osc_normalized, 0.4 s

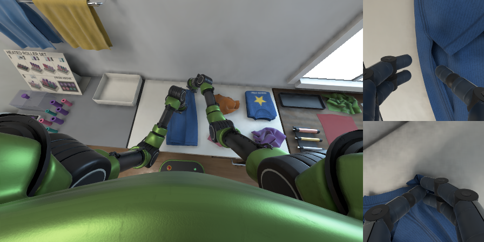R 726 -52 806, 31 -1 -95, -39 -91 -12, 0, tips 0 -5 145, 12 5 148, -12 5 145. L 516 88 846, 25 45 -86, -32 -80 -51, 31, tips 0 24 145, 12 -23 146, -12 -23 147. Base. Head 3 66. Camera 94 3 1600, 41 2 -91, 5 -100 0

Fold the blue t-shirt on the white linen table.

[0.000, 0.000, 0.000, 0.000, 0.000, 0.000, 1.00, 0.000, 0.000, 0.000, 0.000, 0.000, 0.000, 0.000, 0.000, 0.000, 0.031, -0.006, -0.005, 0.025, -0.079, -0.470, 0.51, 0.000, 0.000, 0.000, 0.000, 0.000, 0.000, 0.000, 0.000, 0.000, 0.000, 0.000, 0.000, 0.000, 0.000]
